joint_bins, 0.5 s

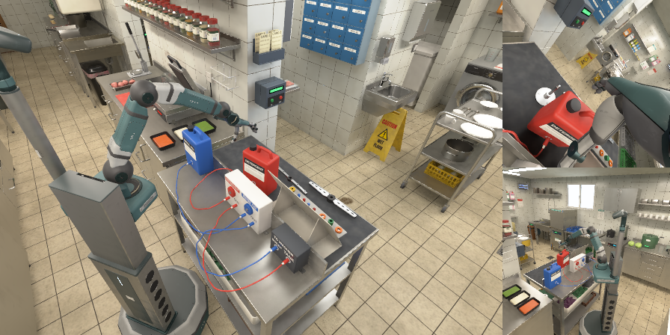R joints 36 25 97 18 -12, 562 -359 343, -3 -12 -99, 89 -46 3, 96, tips 15 -33 111, 21 126 111, 4 126 112. Torso joints 812. Base. Camera -555 -802 1138, 72 26 -64, 34 -94 1

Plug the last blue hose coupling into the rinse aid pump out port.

133 68 203 108 151 255 128 128 128 128 128 128 128 128 128 128 128 128 128
